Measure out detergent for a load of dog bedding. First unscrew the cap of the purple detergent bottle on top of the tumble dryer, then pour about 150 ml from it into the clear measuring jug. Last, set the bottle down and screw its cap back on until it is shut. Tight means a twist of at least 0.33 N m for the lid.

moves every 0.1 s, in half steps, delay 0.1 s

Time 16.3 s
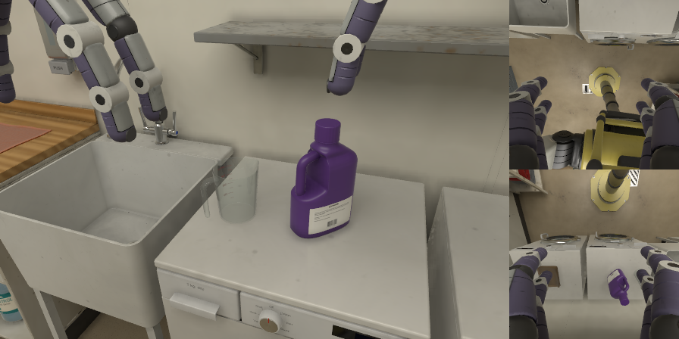C530 R550523334500600500406500535202t529383735i529616735m471616735r471384735e602462231 L441532350500600500594500465202t529617735i529383735m471383735r471617734e326475363

hold
Re506506504
Re516516512
Re520522516
Re522526520
R500502502t500508500i500492500m500492500r500508500 Lt500492500i500508500m500508500r500492500
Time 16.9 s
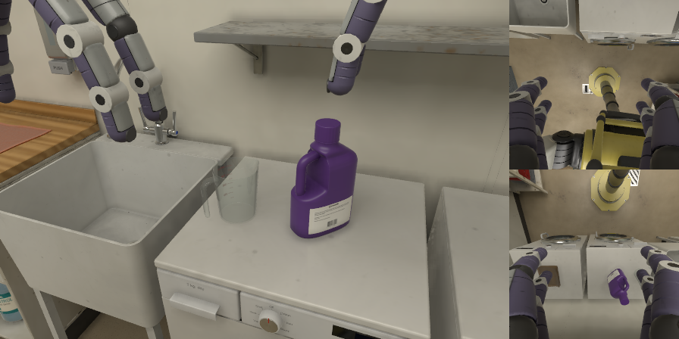C530 R550523334500600500406500535202t529383735i529616735m471616735r471384735e606466234 L441532350500600500594500465202t529617735i529383735m471383735r471617735e326475363

R500502506t500512500i500488500m500488500r500512500 L504502504502502498500t500488500i500512500m500512500r500488500
R498504510500502500500t500511500i500489500m500489500r500511500 L506506506504506496500t500489500i500511500m500511500r500489500
R496506518500504500500t500508499i500490499m500490499r500510499 L512512512508510492500t500492500i500511500m500511500r500489500
R496510526500504500500t500505500i500489500m500489500r500511500 L518516518512516488500t500494500i500511500m500511500r500489500
R495514534500506500500t500505500i500489500m500489500r500511500e484496524 L522520524516520484500t500495500i500511500m500511500r500489500
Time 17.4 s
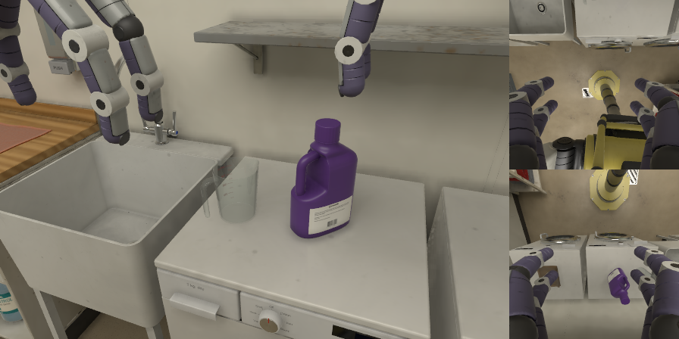C530 R550524338500600500407500537172t529399734i529598735m471598735r471402735e605467237 L444534353505600506591497458173t529600735i529402735m471402735r471598735e325477364

R493518542500508500500t500507500i500488500m500488500r500512500 L525524528518522480500t500494500i500511500m500511500r500489500
R491518550500510500500t500508500i500489500m500489500r500511500 L525526528520522478500t500493500i500509500m500504500r500496500
R489522558502510500500t500508500i500489500m500489500r500511500 L527526533520522478500t500492500i500504500m500504500r500496500e462534507
R489524562502510500500t500508500i500488500m500488500r500512500 L529528533520524478500t500492500i500503500m500504500r500496500e462538507
R489524562502512498500t500509500i500488500m500488500r500512500 L533528535520524476500t500499500i500508500m500508500r500492500
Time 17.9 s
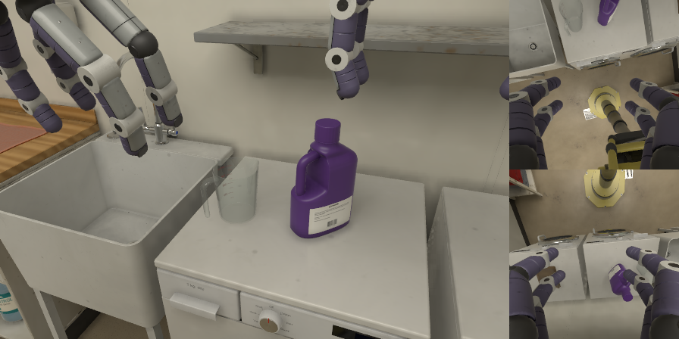C530 R547529352499600499411500545142t529412735i529580735m471580735r471420735e598468249 L452541362525595520579492439150t529589735i529413735m471412735r471588735e318484367

R491526564502512498500t500509500i500488500m500488500r500512500 L533532537520522476500i500501500m500501500r500499500
R489524566504512500500t500510500i500488500m500488500r500512500 L533532541520522476500t500499500i500502500m500503500r500497500
R491526566504512500500t500510500i500488500m500488500r500512500 L537534541522524474500t500485500i500518500m500519500r500481500
R491524566504512498500t500510500i500488500m500488500r500512500 L539536543523522472500t500497500i500501500m500502500r500498500e454566513
R489524564502510498500t500510500i500488500m500488500r500512500 L539538545520520474500t500501500i500493500m500493500r500506500e456564513
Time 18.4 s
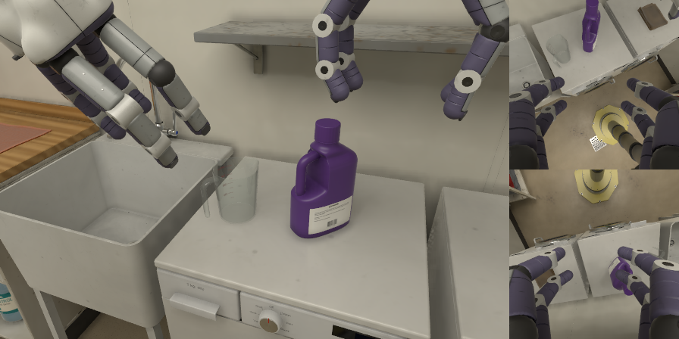C530 R545536369500600499417500555107t529428735i529561735m471561735r471439735e590471263 L463549373548583530563492422128t529580735i529427735m471427735r471574735e309498372

R489524564502512498500t500511500i500488500m500488500r500512500 L541540547520520474500e460572517
R491526566504512500500t500512500i500488500m500488500r500512500 L545544553521520472500e462578517
R491526564504512500500t500512500i500489500m500489500r500511500 L547544555523518472500e466574515
R491524562504512498500t500512500i500495500m500495500r500505500 L549546553523516472500e474574518
R489524564504512498500t500512500i500497500m500497500r500503500 L553550557523514470500e482576522
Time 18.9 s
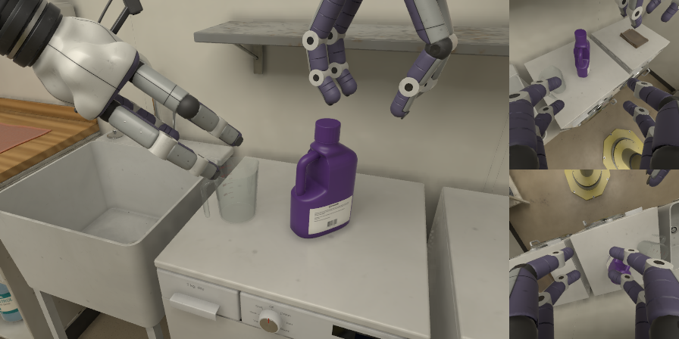C530 R542542385499600498423500563074t529445735i529545735m471545735r471455735e582476275 L476559386567566534548496412144t529585735i529415735m471415735r471584735e304511376

R489526568504510498500t500501500i500497500m500497500r500503500 L555554563523512468500e490578524
R491526564504510498500t500508498i500484496m500484496r500516496 L555554561521510468500e496578526
R491522556504510498500t500502500i500498500m500498500r500502500 L551550553519506470500
R491518548504510498500t500513498i500487497m500487497r500513497 L543542547517502472500
R493514538504508500500t500502501i500508502m500508502r500492502 L535534537512500476500e512558524
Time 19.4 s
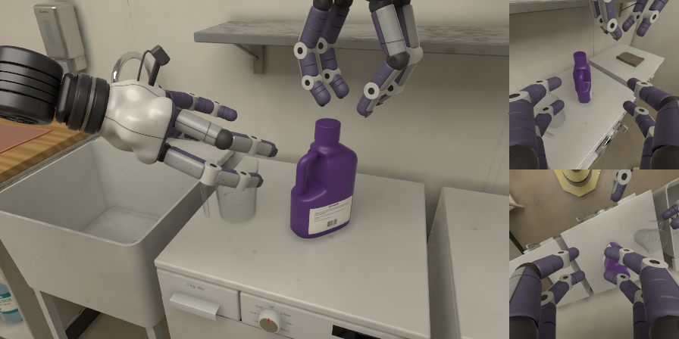C530 R539549402500600499430501571052t529457734i529535733m471535733r471465733e567486291 L493572403584539538540502409145t529585735i529415735m471415735r471585735e306533385

R496510526 L524524524508500484500
R500504514504502498500 L516514514504500490500
R498502510 L510510510502498492500
R498502512502502500500 L510512512502498492500
R500506512 L512514514504498492500
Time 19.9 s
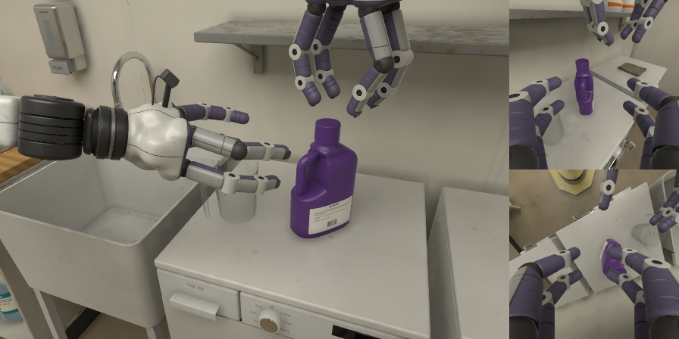C530 R538550407500600500432500573059t529458735i529542735m471542735r471458735e564489295 L498576407587530540541502409145t529585735i529415735m471415735r471585735e308540389

R500506512500502500500 L514510514504500492500
R498504510 L512510510504500492500
R498502512502502498500 L512510510502498494500
R498506512502504498500 L514512510502498494500e508554512
R500504510 L512512510504498494500e506576510
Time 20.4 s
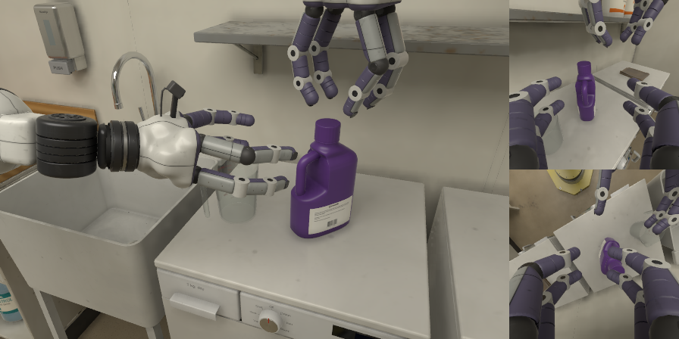C530 R538552410500600500434500575059t529458735i529542735m471542735r471458735e561491297 L502578411588524542542502409145t529585735i529415735m471415735r471585735e311549392

R498504508e492506506 L508512510504498492500e504586506
R498504506500500500500e494498506 L510506508e504582504
R500498506 L508504508502498494500e502580502
R500502506500502500500 L506510508502498494500e506588498
R498504506 L510508508502498492500e510586498
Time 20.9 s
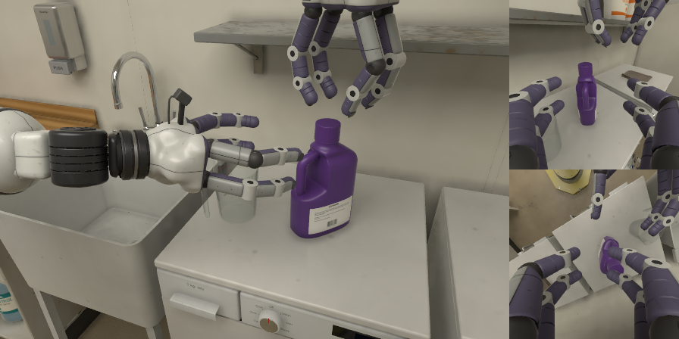C530 R538552412500600500434500575059t529458735i529542735m471542735r471458735e559493299 L504580413588520543544502410145t529585735i529415735m471415735r471585735e313565393

R498504506 L510508508502498492500e512586496
R500502504 L508508508504498494500e512590492
R500502506 L506508508504498494500e514592488
R498502506500502500500 L510506506502498494500e520594486
R498504506 L510506506502498494500e522592484
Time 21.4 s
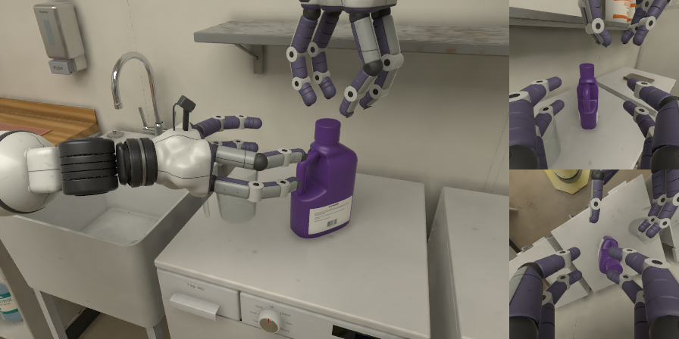C530 R538553414500600500435500576059t529458735i529542735m471542735r471458735e557495300 L506582415588516545545502411145t529585735i529415735m471415735r471585735e317591391

R500502506 L508510510502496492500e522598478
R500502506 L508510508504496492500e524596476
R500500506500502500500 L512506506e530592477
R498502506 L510506506502496494500e532590475
R498502506 L508510510502494492500e535596467
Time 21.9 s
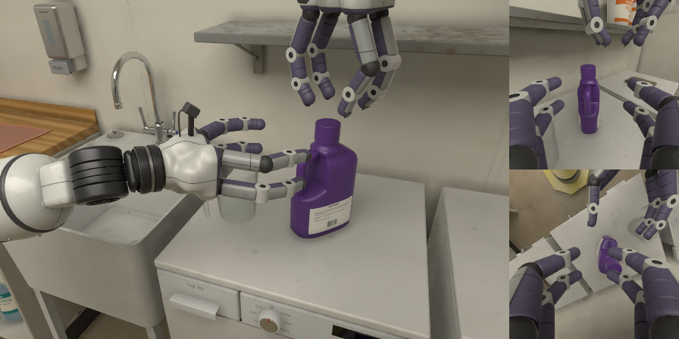C530 R537553415500600500436500577059t529458735i529542735m471542735r471458735e554497302 L509584417588512546547501411145t529585735i529415735m471415735r471585735e323613386

R500504508 L512512512504494492500e551622451
R500504510500502500500 L518512514504494492500e569644435
R500506510 L518516514504492492500e583652422
R498506512500502498500 L518516514504492490500e594650410
R498504510502502498500 L516514514504492490500e600640402
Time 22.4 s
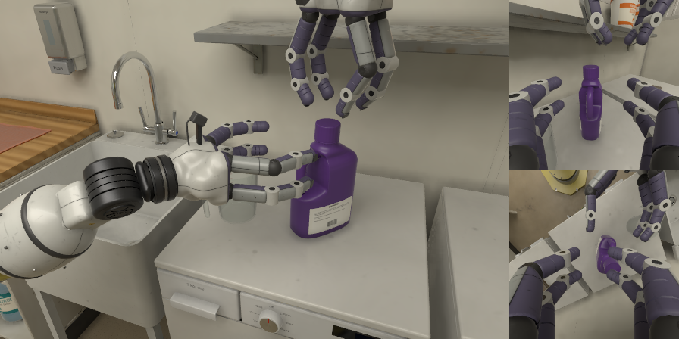C530 R537555418500600500437500578059t529458735i529542735m471542735r471458735e551500305 L512587422587505550550501413145t529585735i529415735m471415735r471585735e340645371

R496502510 L516512514504492490500e604622398
R500502508500502500500 L516512512504490492500e598602404
L510510508e567564433
hold
hold
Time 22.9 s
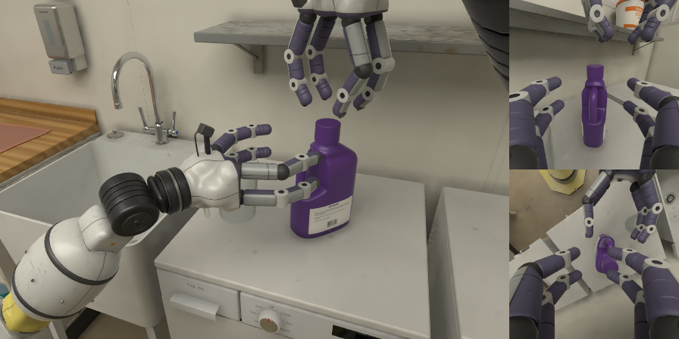C530 R537555420500600500438500579059t529458735i529542735m471542735r471458735e548502307 L514589425585500553553501415145t529585735i529415735m471415735r471585735e356664354

hold
hold
hold
hold
R500500502
hold
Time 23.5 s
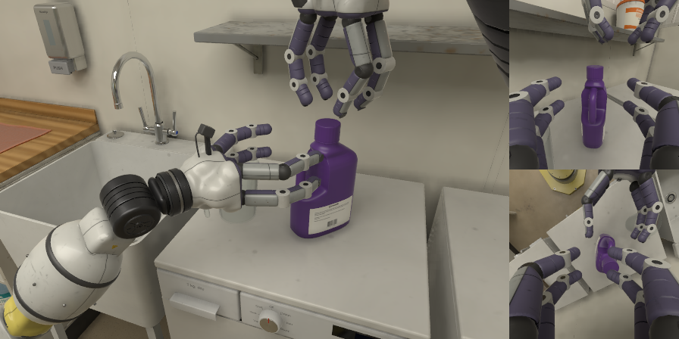C530 R537555420500600500438500579059t529458735i529542735m471542735r471458735e548502307 L515589424584500554554500416145t529585735i529415735m471415735r471585735e357665353

hold
hold
R500500500t500502500i500498500m500498500r500502500 L502500500
R500502500t500503499i500495499m500495499r500505499 L506502504
R500504500t500510497i500485496m500485496r500515496 L514506508t500497500i500503500m500503500r500498500
R500506500t500504499i500494499m500494499r500506499 L526512514t500493500i500505500m500505500r500495500e526506496
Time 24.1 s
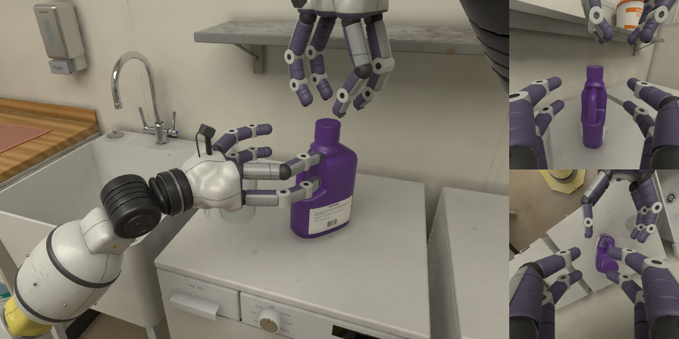C530 R537555420500600500438500579053t529460734i529539734m471539734r471461734e548502307 L515589425584500554554500416144t529585735i529415735m471415735r471585735e358665353

R500510500t500498501i500504501m500504501r500496501 L536518523t500495500i500503500m500503500r500496500e538510493
R500512500 L547522529t500499500i500502500m500502500r500498500e548510493
R500512500 L551524533t500492500i500514500m500514500r500486500e552508493
R500510500 L551526533t500499500i500504500m500504500r500496500e550508493
R500510500 L549530531500500498500t500499500i500503500m500504500r500497500e546508491
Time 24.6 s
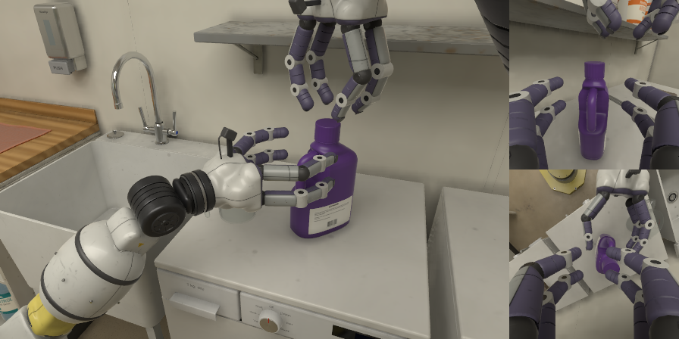C530 R537558420500600500438500579053t529461734i529539734m471539734r471461734e550502306 L527595432584500554554500416124t529576735i529426735m471425735r471574735e370666352

R500512502 L542540527t500500499e549520473
R500512500 L530546521500502500500i500503500m500503500r500497500e549528455
R498512498500502500500 L522554514t500496500e537530449
R500510500 L514556510i500506500m500506500r500494500e529528449
R500510502 L508552508t500485499i500520498m500521498r500479498e515522458
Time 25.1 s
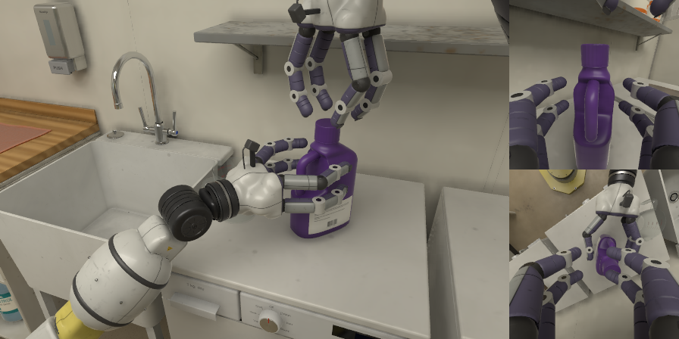C530 R537561420500600500439500579053t529461734i529540734m471540734r471460734e552502306 L536606438585500552552500415121t529574735i529428735m471427735r471572735e379672343

R502510500 L506546506500500500500t500496500i500504500m500505500r500495500e502514474
R500506500 L506532504t500495500i500505500m500505500r500495500e504510482
R500504500 L504522502t500495500i500505500m500505500e508510482
Lt500495500i500505500m500505500r500499500e508506488
L500504500t500495500i500505500m500505500r500501500
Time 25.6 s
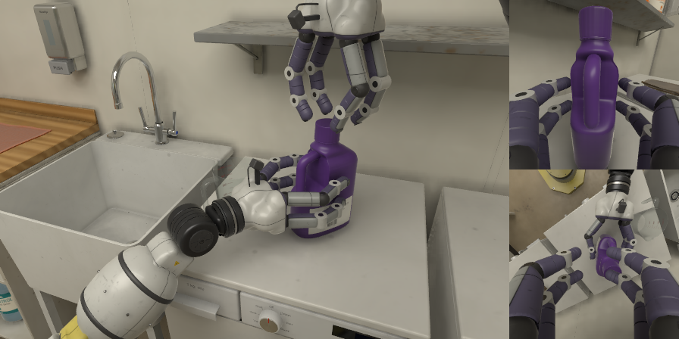C530 R537563420500600500439500579053t529461734i529540734m471540734r471460734e553502306 L538615439586499552552500414099t529564734i529439735m471440734r471561735e380674339

L500500500t500495500i500505500m500505500r500501500
Lt500495500i500505500m500505500
Lt500495500i500505500m500499500
Lt500500501i500505500m500499500
L500500500t500495499i500507499m500508499r500492499
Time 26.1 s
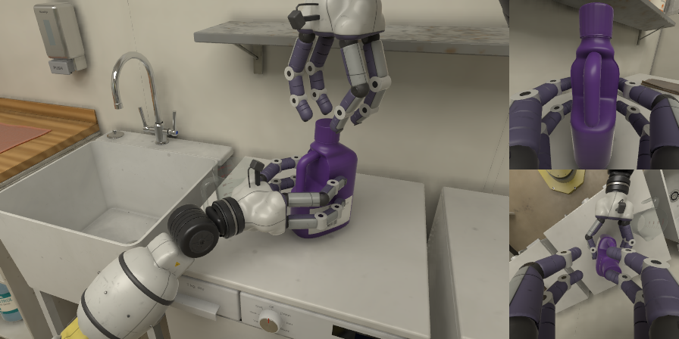C530 R537563420500600500439500579053t529461734i529540734m471540734r471460734e553502306 L538616439585500552552500415084t529557735i529447735m471444735r471562735e381675338

Lt500483497i500525495m500527495r500474496
Lt500470492i500541488m500543488r500458490
Lt500467491i500546485m500547485r500456488
Lm500546486
Li500544486
R498500498
hold
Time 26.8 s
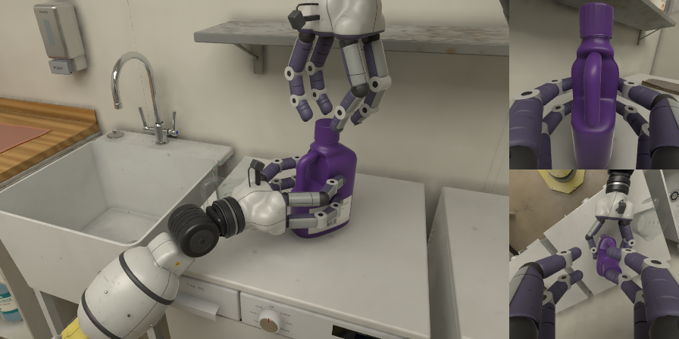C530 R537563420500600500439500579053t529461734i529540734m471540734r471460734e553502305 L538616439585500552552500415077t530553734i529451734m471448734r471555734e381674339

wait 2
R500500500
hold
L500498496
L498494494
L498488486
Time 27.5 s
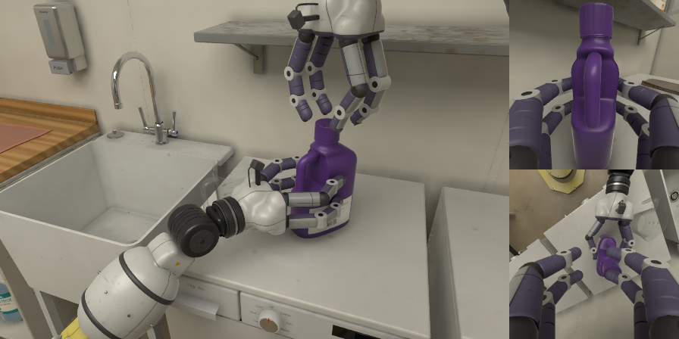C530 R537563420500600500439500579053t529461734i529540734m471540734r471460734e553502305 L538616439585500552552500415077t530553734i529451734m471448734r471555734e381675338

L496482474
L495476456
L491474442e513518456
L491482436e525526430
L491490440e532530415
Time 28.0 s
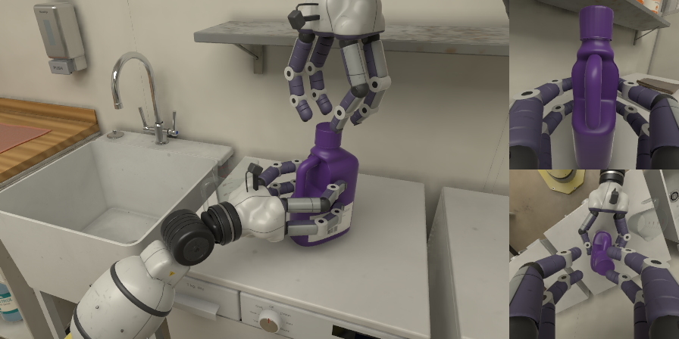C530 R537563420500600500439500579053t529461734i529540734m471540734r471460734e553502305 L536613427585501552552500415076t530553734i529451734m471449734r471555734e384679328

R500502500 L495500452e527526422
R500508500 L497508468e519518440
R500514500 L498506480e511512460
R500520498 L500504490e500506480
R498520498 L500504494e498502492
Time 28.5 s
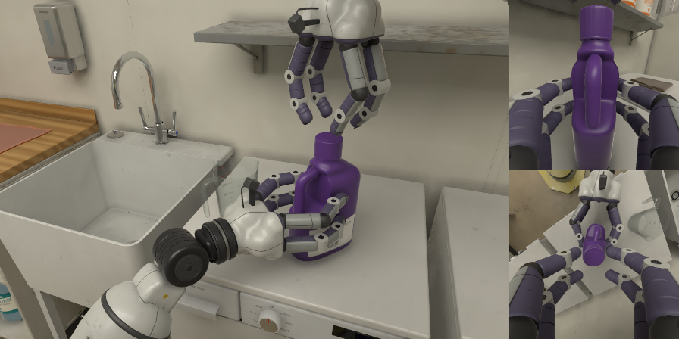C530 R537566420500600500439500579053t529461734i529540734m471540734r471460734e555502305 L535615419585500552552501415076t530553734i529451734m471449734r471555734e388683314

R498516500 L500504498e498502496
R500510500 Le498502498
hold
hold
L498504500
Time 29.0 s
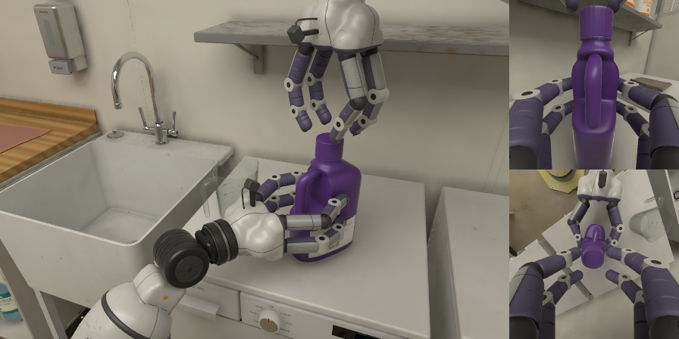C530 R537569420500600500439500579053t529461734i529540734m471540734r471460734e556502305 L535615419585500552552501415076t530553734i529451734m471449734r471555734e388683314

hold
hold
R500506500i500499500m500499500r500501500
R502514500i500500501m500500501r500500501
R502526498t500505498i500492498m500492498r500508498
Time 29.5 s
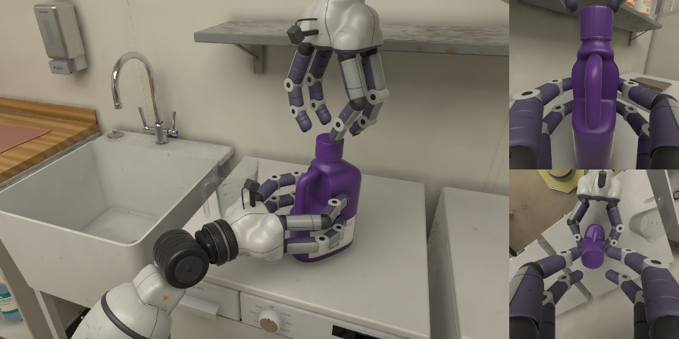C530 R537570420500600500439500579053t529461734i529539734m471539734r471461734e557502305 L535615418586500552552501414076t530553734i529451734m471449734r471555734e388683314

R502534498t500503500i500497500m500497500r500503500
R500536500t500508498i500488497m500488497r500512497
R500534500t500501501i500498501m500498501r500502501
R500524500t500502501i500498501m500498501r500502501
R500516500t500501502i500499502m500499502r500501502
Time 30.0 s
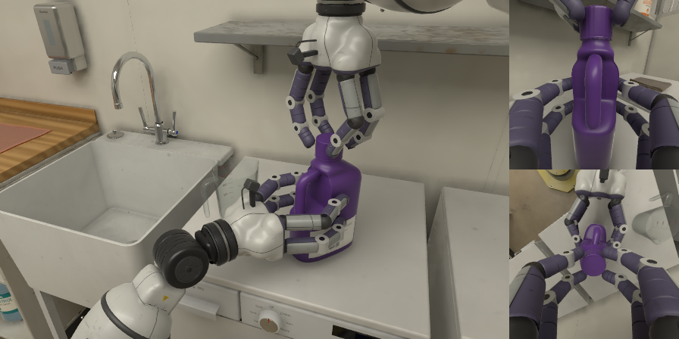C530 R537579419500600500439500579040t529466734i529532734m471532734r471468734e561504305 L535615418586500552552501414076t530553734i529451734m471449734r471555734e388683314

Rt500504501i500496501m500496501r500504501
Rt500505500i500495500m500495500r500505500
Rt500506500i500494500m500494500r500506500
R500500500t500501500i500494500m500494500r500506500
Ri500499500m500495500r500501500
